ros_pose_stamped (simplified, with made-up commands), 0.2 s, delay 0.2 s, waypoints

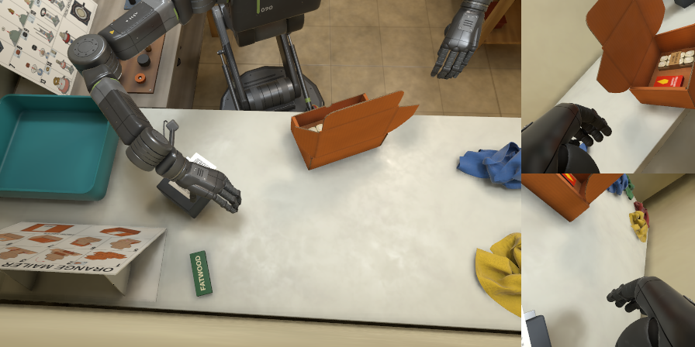R 589 -346 876, 29 -7 -95, 37 93 4, 95, tips 15 -8 124, 21 101 126, 4 102 125, -13 102 122, -28 101 104. L 439 332 934, 7 -6 -100, -76 64 -9, 66, tips 15 -6 124, 21 -87 125, 4 -87 125, -12 -88 122, -28 -90 109. Base. Camera 895 -288 1709, -37 8 -93, 32 95 -4
right_pose: {position: {x: 0.5894, y: -0.3455, z: 0.8763}, orientation: {x: 0.189, y: 0.970, z: -0.009, w: 0.150}}
right_gripper: {position: 0.0945}
right_thumb: {thumb_x: 0.0147, thumb_y: -0.0083, thumb_z: 0.1239}
right_index: {index_x: 0.0212, index_y: 0.1009, index_z: 0.1258}
right_middle: {middle_x: 0.0042, middle_y: 0.1016, middle_z: 0.1252}
right_ring: {ring_x: -0.0128, ring_y: 0.1017, ring_z: 0.1220}
right_little: {little_x: -0.0283, little_y: 0.1011, little_z: 0.1041}
left_pose: {position: {x: 0.4393, y: 0.3317, z: 0.9337}, orientation: {x: -0.423, y: 0.905, z: -0.041, w: 0.019}}
left_gripper: {position: 0.0657}
left_thumb: {thumb_x: 0.0149, thumb_y: -0.0064, thumb_z: 0.1243}
left_index: {index_x: 0.0207, index_y: -0.0869, index_z: 0.1252}
left_middle: {middle_x: 0.0041, middle_y: -0.0872, middle_z: 0.1251}
left_ring: {ring_x: -0.0121, ring_y: -0.0879, ring_z: 0.1216}
left_little: {little_x: -0.0275, little_y: -0.0896, little_z: 0.1091}
base: {forward: 0.0000, left: 0.0000, turn_left: 0.000}

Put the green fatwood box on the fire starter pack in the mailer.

right_pose: {position: {x: 0.6889, y: -0.4157, z: 0.8683}, orientation: {x: 0.309, y: 0.931, z: -0.048, w: 0.190}}
right_gripper: {position: 0.0946}
right_thumb: {thumb_x: 0.0148, thumb_y: -0.0087, thumb_z: 0.1238}
right_middle: {middle_x: 0.0043, middle_y: 0.1015, middle_z: 0.1257}
right_ring: {ring_x: -0.0129, ring_y: 0.1019, ring_z: 0.1219}
right_little: {little_x: -0.0284, little_y: 0.1012, little_z: 0.1044}
left_pose: {position: {x: 0.4392, y: 0.3322, z: 0.9334}, orientation: {x: -0.423, y: 0.905, z: -0.041, w: 0.018}}
left_gripper: {position: 0.0660}
left_thumb: {thumb_x: 0.0149, thumb_y: -0.0061, thumb_z: 0.1243}
left_index: {index_x: 0.0207, index_y: -0.0857, index_z: 0.1249}
left_middle: {middle_x: 0.0041, middle_y: -0.0864, middle_z: 0.1248}
left_ring: {ring_x: -0.0121, ring_y: -0.0881, ring_z: 0.1216}
left_little: {little_x: -0.0270, little_y: -0.0894, little_z: 0.1090}
base: {forward: -0.0001, left: 0.0002, turn_left: 0.000}
